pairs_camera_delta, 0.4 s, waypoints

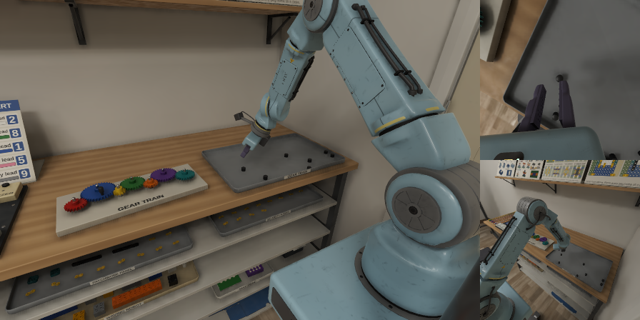R 23 -33 884, -46 70 55, 35 -43 84, 23. Camera 455, 1 -89 -45

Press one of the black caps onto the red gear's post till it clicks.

position x=+10 y=+28 z=+19 rotation rx=+0.0 ry=+0.1 rz=+0.4
